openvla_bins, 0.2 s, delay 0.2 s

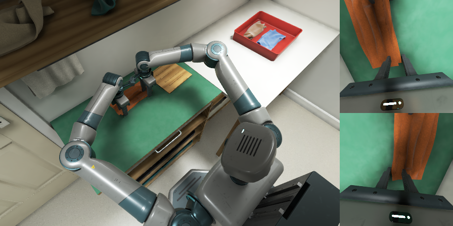R -137 -123 1115, -5 48 88, -67 -67 33, 40. L -260 -13 1048, -4 48 88, 67 67 -33, 40. Base. Camera 903, 0 -52 -85

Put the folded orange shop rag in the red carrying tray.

129 129 130 128 128 128 80 128 129 129 128 128 128 79 128 128 128
